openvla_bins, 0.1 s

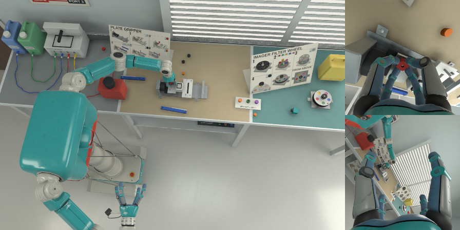R -188 322 1260, 0 -92 40, 91 -17 -39, 126, tips 0 -73 123, 72 0 123, 0 72 123, -72 0 123. L -11 -221 1933, 13 34 93, 40 -88 26, 20, tips 0 17 123, 17 0 122, 0 -16 123, -16 0 123. Base. Camera 1814, -6 -33 -94

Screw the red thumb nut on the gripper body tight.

128 128 128 128 128 128 255 128 128 128 128 128 128 128 128 128 128 128 128 128 128 128 134 142 169 10 128 127 127 126 128 126 128 130 127 130 128 126 128 128 128
